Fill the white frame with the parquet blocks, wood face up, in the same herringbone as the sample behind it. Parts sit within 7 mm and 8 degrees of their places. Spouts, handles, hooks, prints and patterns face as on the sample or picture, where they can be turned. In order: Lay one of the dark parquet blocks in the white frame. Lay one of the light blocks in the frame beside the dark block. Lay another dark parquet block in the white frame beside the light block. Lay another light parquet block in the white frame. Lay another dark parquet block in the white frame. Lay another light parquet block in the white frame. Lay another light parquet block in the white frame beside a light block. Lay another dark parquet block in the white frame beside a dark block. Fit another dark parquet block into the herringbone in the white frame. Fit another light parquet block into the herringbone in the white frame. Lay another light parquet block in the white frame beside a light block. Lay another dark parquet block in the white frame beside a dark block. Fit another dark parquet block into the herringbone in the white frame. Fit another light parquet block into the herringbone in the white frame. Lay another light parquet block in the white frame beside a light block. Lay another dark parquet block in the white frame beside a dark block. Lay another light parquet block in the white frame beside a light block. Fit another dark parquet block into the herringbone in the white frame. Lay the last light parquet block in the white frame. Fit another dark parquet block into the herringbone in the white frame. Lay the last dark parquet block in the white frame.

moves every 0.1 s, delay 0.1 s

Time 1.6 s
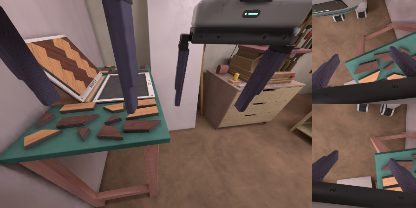C537 R534539296500600500401500514128e595486259 L478527281500600500401500514128e407480259

B500500421
B500500420
B500500419
B500500419
B500500419
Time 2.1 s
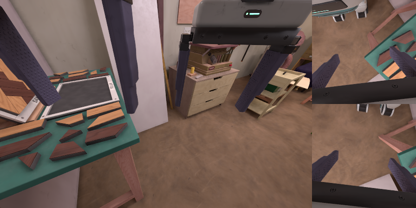C537 R534539296500600500401500514128e595486259 L478527281500600500401500514128e407480259

B500500420
B500500421
B500500424
B500500427
L500500500 B500500430
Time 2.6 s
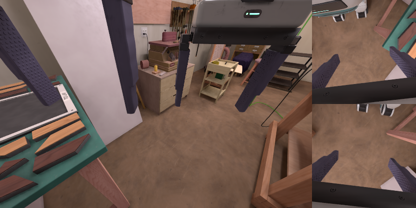C537 R534539296500600500401500514128e596486259 L478527281500600500401500514128e407480259

B500500434
B500500439
B500500444
R499500500 B500500449
B500500455
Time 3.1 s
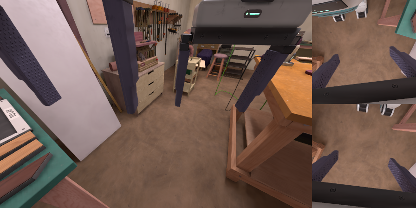C537 R534539296500600500401500514128e596486258 L478527281500600500401500513128e407480260

B500500462
B500500468
L499500500 B500500474
B500500481
R499500501 B500500488
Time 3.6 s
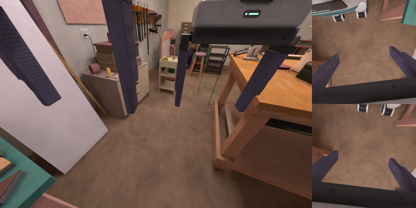C537 R534539296500600500401500514128e596486257 L478527281500600500401500513128e408480261

hold
B507500499
B521500500
B536500500
B547500500
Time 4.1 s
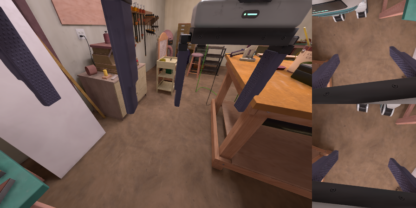C537 R534539296500600501401500513128e596486256 L478527281500600501401500514128e408480261

B554500500
B555500500
B552500500
B544500499
B532500499
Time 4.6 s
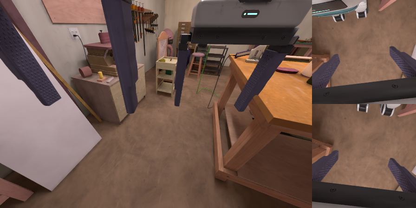C537 R534540296500600500401500514128e596486254 L478527281500600500401500513128e408480259

B516500500
B504500502
L499499496 B502500505
B507500511
B514500517
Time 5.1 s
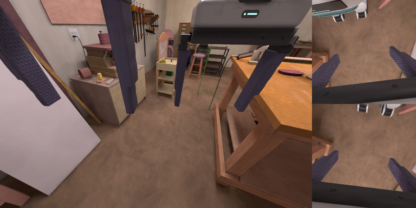C537 R534539296500600500401500513128e597486257 L478527281500600500401500514128e408480262

B520500523
B524501528
R499500500 B527501534
B531501539
B536501544
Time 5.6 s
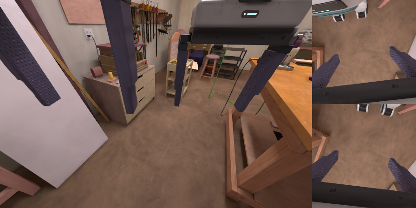C537 R534539296500600500401500514128e597486254 L478527281500600500401500513128e409480262

B540502549
L499500501 B543502553
B546502557
B549503562
B553504566
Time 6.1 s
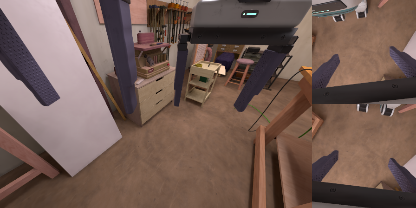C537 R534539296500600500401500514128e597486252 L478527281500600500401500513128e409480261

R499500501 B555504569
B558504572
B560504574
B562504577
B563504579
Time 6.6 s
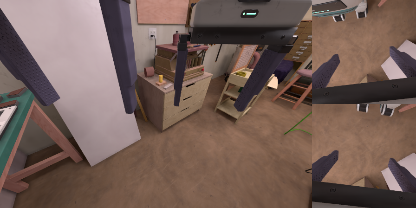C537 R534539296500600500401500514128e597486250 L478527281500600500401500513128e409480261

B564505581
R499500500 B565505582
B566505582
B567505583
B567505583
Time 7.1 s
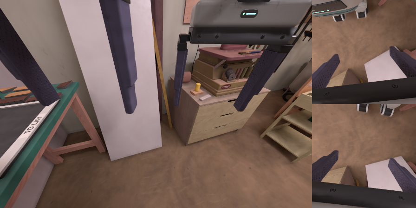C537 R534539296500600500401500514128e597486250 L478527281500600500401500513128e409480261

B566505582
B565505581
B564505581
B563505579
B562505577
